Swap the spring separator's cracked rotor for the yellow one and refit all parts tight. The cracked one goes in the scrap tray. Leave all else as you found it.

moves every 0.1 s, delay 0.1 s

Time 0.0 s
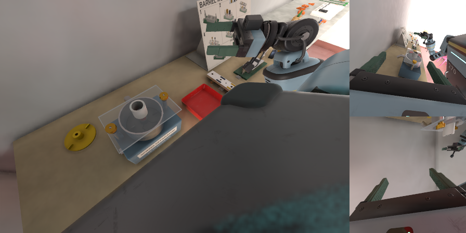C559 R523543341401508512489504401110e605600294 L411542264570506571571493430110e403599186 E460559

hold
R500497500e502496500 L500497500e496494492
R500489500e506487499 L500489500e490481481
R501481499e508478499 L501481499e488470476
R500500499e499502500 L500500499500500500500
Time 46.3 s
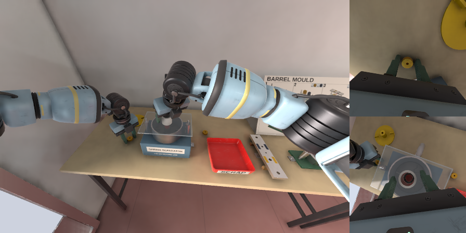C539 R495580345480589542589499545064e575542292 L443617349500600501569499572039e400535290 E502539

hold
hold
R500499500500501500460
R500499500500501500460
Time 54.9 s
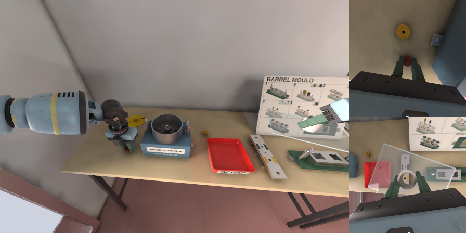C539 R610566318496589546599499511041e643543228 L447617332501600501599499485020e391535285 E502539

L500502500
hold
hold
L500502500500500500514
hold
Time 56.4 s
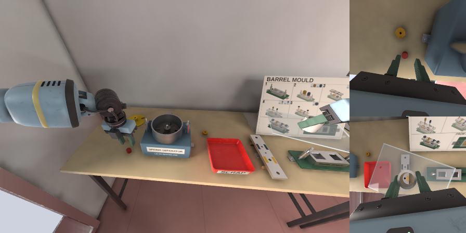C539 R610566318496588546599499511041e643543228 L451599333505599510598498479037e389528282 E502539

L529457508509505497500e511478500
L533459509510505497503
L537462510510505497500
L539467510509505497500
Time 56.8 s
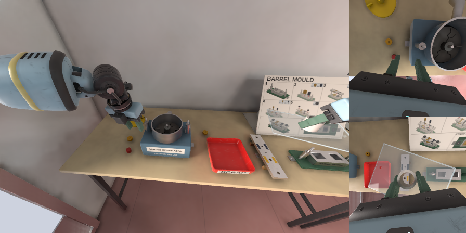C539 R610566318496589546599499511041e643543228 L463582336510597522596497473040e393520282 E502539

L544472511510506497500
L546480512510505497500e530488510
L546494511510505498500e531493511
L540508510509504498500e527500511
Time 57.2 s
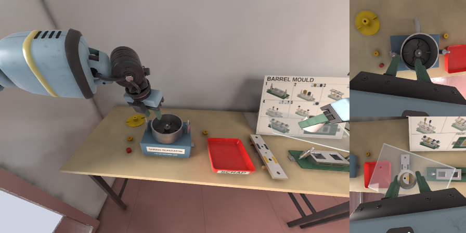C539 R610566318496589546599499511041e643543228 L482571341516592535594498465040e404514286 E502539

L526517506507503498500
L511518503505503499500
L503514501503502499500
L501508500502501499500
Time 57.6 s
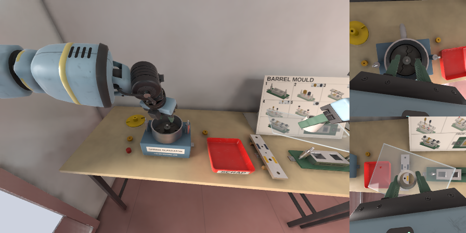C539 R610566318496589546599499512041e643543228 L492578343519588543592500460040e412516290 E502539

L500504500
hold
hold
hold
L500509500
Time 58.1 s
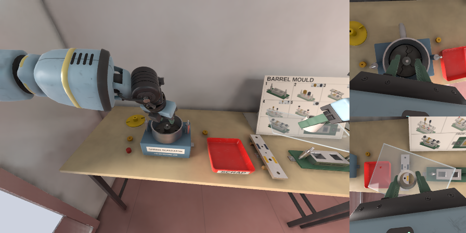C539 R610566318496589546599499511041e643543228 L492580343520588544591500460040e412517290 E502539

L500519500
L500523499
L500520499
L500517499
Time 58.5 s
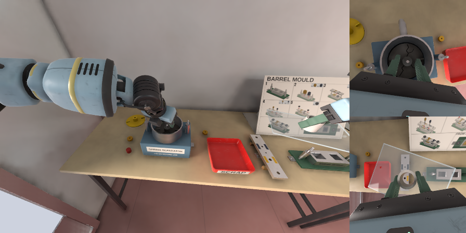C539 R610566318496589546599499511041e643543228 L492586343520588544591500460040e412520291 E502539

L500514499
L500507500
hold
L500500500
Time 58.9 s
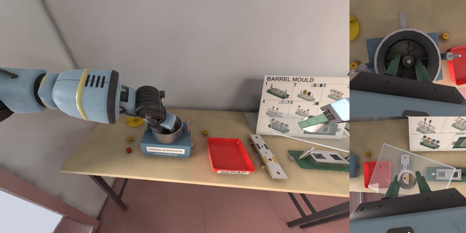C539 R610566318496589546599499511041e643543228 L492592343520588544591500460040e412523292 E502539

L500500500500500500460
hold
hold
hold
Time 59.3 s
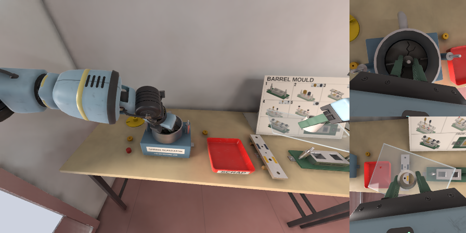C539 R610566318496589546599499511041e643543228 L492592343520588544591500459026e412523292 E502539

hold
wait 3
L500493500e501493498
L500484500
L500476500
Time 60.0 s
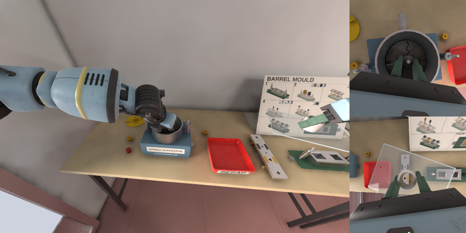C539 R610566318496589546599499511041e643543228 L492590343520588544591500459025e412522292 E502539

L500472501
L502467500500501500500
L506464499501502500500
L518465495501505500500
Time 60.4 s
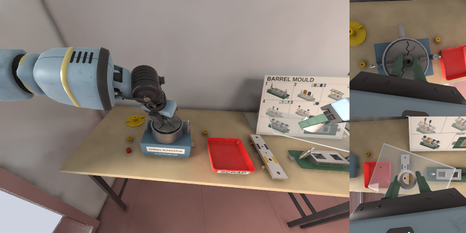C539 R610566318496589546599499511041e643543228 L493577343520588544591500458025e412517290 E502539

L532469492500507500500e523484500
L544480489500507500500
L549492487500507500500
L550502486500507500500
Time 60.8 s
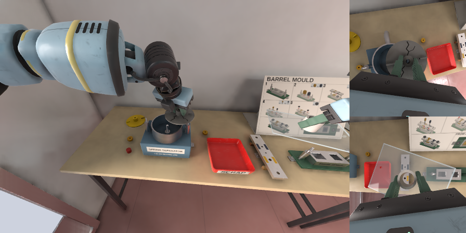C539 R610566318496589546599499511041e643543228 L508566339524588542587500450025e420511290 E502539

L549507486500507500500
L548512486500508500500
L548515487500508500500e539508502
L547520487500507499500
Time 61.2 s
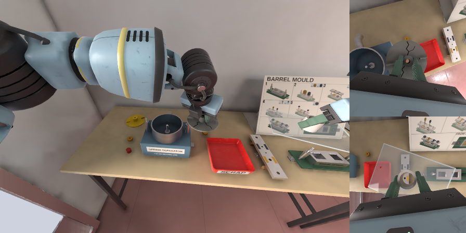C539 R610566318496589546599499511041e643543228 L529570333528588538580500440025e438514292 E502539

L544523487500507499500
L542527487500507500500
L539530489501507500500
L534535490501507499500e528529501
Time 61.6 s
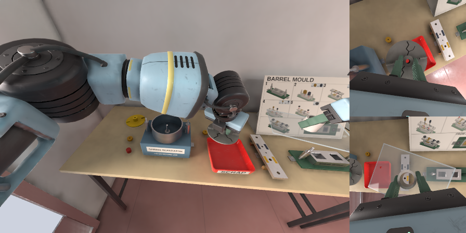C539 R610566318496589546599499511041e643543228 L548581327532588535574500432025e455520293 E502539

L526535492500507499500e518539504
Re500500500 L516529495500505499500e510537504
L508521497500503500500e504525502
L502513499500502500500e502511501
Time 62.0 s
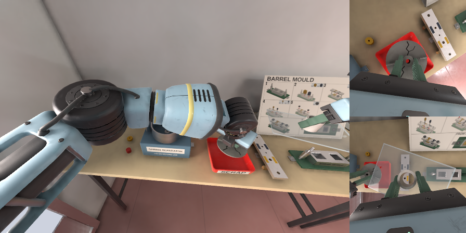C539 R610566318496589546599499512041e643543228 L559595324535588532567500426025e464537294 E502539

L500508499
L500503500
hold
hold
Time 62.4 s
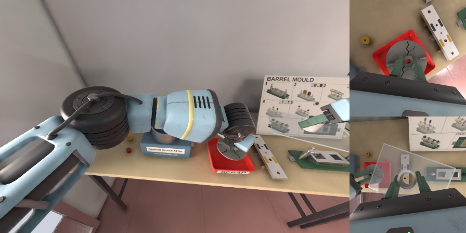C539 R610566318496589546599499511041e643543228 L559598325535588532567500425025e464538294 E502539

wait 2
L499509499
L498519499
L498524500
L498523500
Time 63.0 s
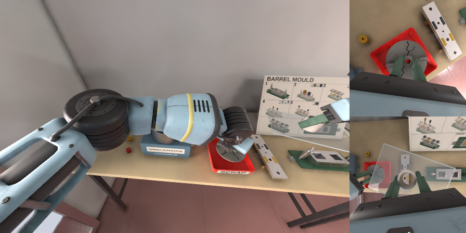C539 R610566318496589546599499511041e643543228 L558603324535588532567500425025e464541294 E502539

L499521499
L500519499
L500514500
L500508500
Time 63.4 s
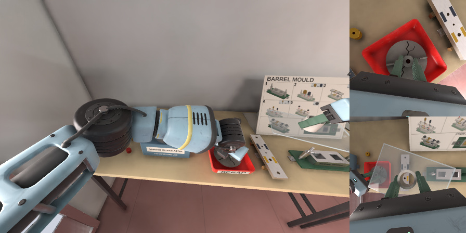C539 R610566318496589546599499511041e643543228 L558611324535588532567500425025e465545294 E502539

hold
hold
L500502500500500500512
hold
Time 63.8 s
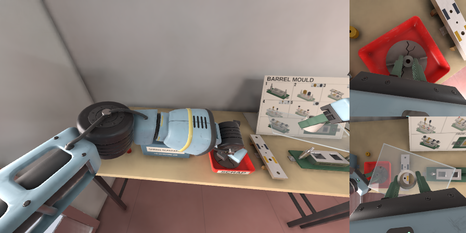C539 R610566318496589546599499511041e643543228 L558613325535588532567500425025e465546294 E502539

L500501500
hold
hold
hold
L500491500
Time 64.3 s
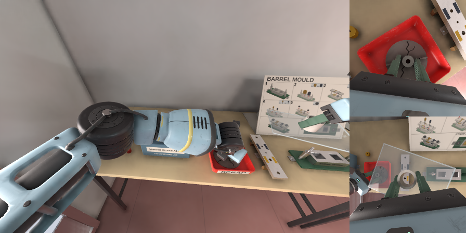C539 R610566318496589546599499511041e643543228 L558613324535588532567500425037e465547294 E502539

L499480501
L496467502500498500500
L493459504499495501500
L485456509499493501500
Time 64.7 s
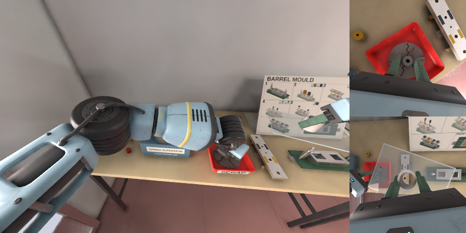C539 R610566318496589546599499512041e643543228 L557605325535588532567500426037e464542294 E502539

Re500501500 L477457513499493501500e482472502
L469462516499492501500e474474502
L464467519499492500500e471480503
L459474522499492500500e468484503
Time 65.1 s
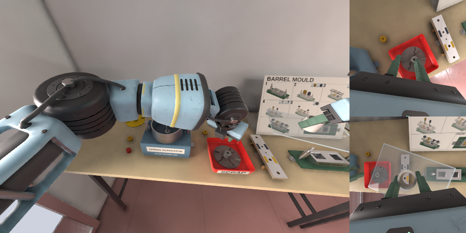C539 R610566318496589546599499512041e643543228 L548587330530589535575500434037e456531295 E502539

L456478523499492501500
L455483524500492501500
L455487524500492501503
L454490525499492501500
